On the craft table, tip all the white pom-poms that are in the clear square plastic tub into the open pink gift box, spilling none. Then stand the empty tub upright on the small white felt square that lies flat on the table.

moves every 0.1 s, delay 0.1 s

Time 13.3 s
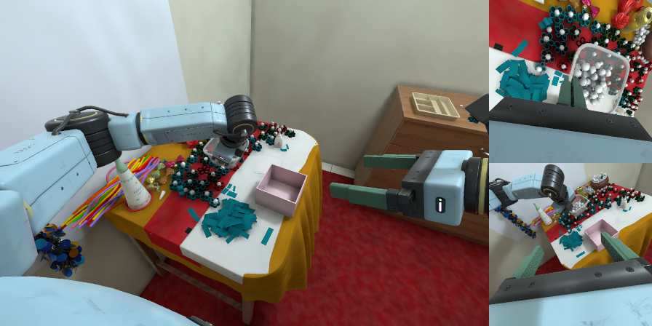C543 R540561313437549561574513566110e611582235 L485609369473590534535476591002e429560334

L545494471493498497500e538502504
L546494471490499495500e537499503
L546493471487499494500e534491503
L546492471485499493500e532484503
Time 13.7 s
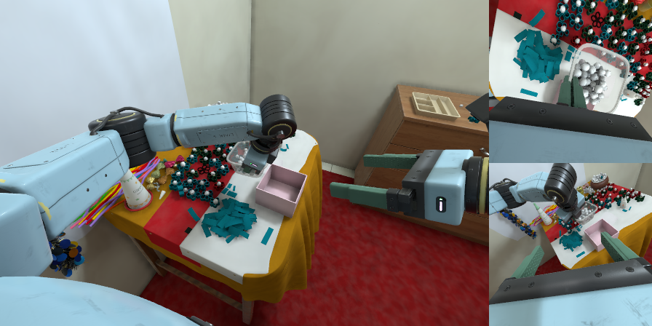C543 R540561313437549561574513566110e611582236 L505606356477595523532485594002e445559336

L544493472484499492500e529487501
L541494474483499492500e526491499
L537494477484499492500e523493498
L533494480485500492500
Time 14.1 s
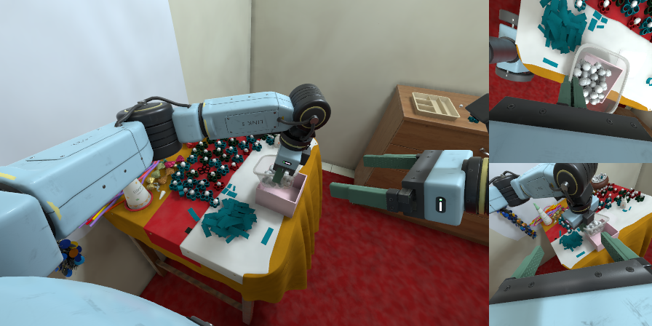C543 R540561313437549561574513566110e611582235 L521604345486599501530503595002e455555336

L528496483487500493500
L520498488490500495500
L512499493494500497500
L505500497497500498500
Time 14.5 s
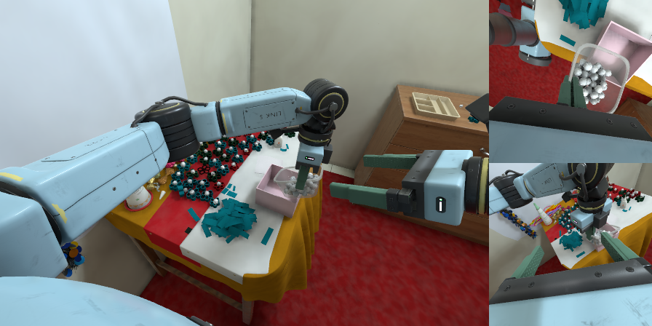C543 R540561313437549561574513566110e611582235 L533602338495598482530519593002e463555334

L501500499
hold
hold
L501498502497498499500
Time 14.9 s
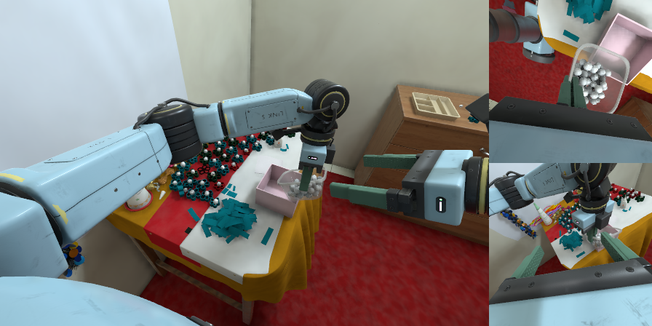C543 R540561313437549561574513566110e611582235 L534602337496598479531521593002e463556334

L502497503494497497500
L504496504491495495500
L505495505488493493500
L505495506487492492500
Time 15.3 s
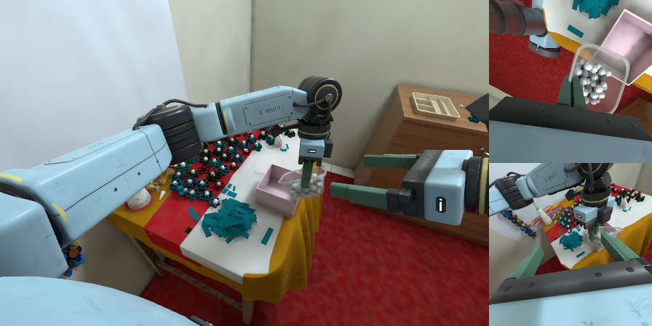C543 R540561313437549561574513566110e611582235 L536600339505594467526531591002e463557334

L504496507486492491500
L503496508486492491500
L502496508487491490500
L501497509487491490500
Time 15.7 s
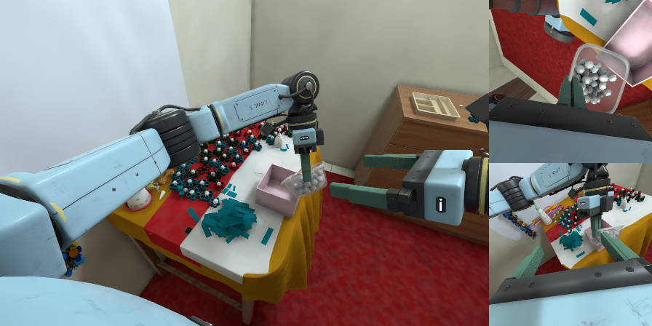C543 R540561313437549561574513566110e611582235 L537598342522584450520547586002e460560333

L499497510487492490500
L499498511488492490500
L498498510490493490500
L497498509491494491500
